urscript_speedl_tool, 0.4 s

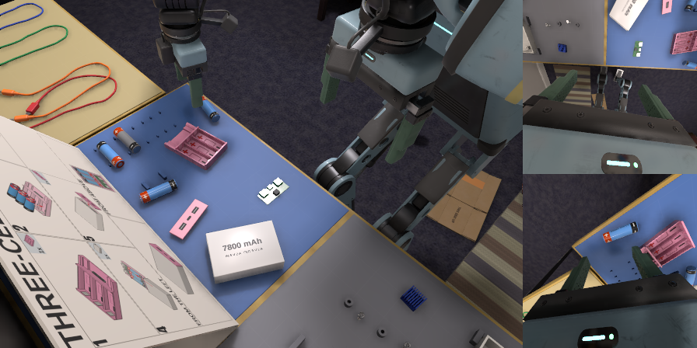R -120 539 617, 0 100 0, 43 0 -90, 76. L 138 354 353, 0 100 0, -57 0 82, 110. Camera 595, 3 80 60, 100 -4 0

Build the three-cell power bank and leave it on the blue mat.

speedl(in_tool([0.033, 0.053, 0.019, -0.02, -0.01, -0.27]), a=5) # right
rq_move(79) # right
speedl(in_tool([0.000, 0.000, 0.000, 0.00, 0.00, 0.00]), a=5) # left
rq_move(0) # left
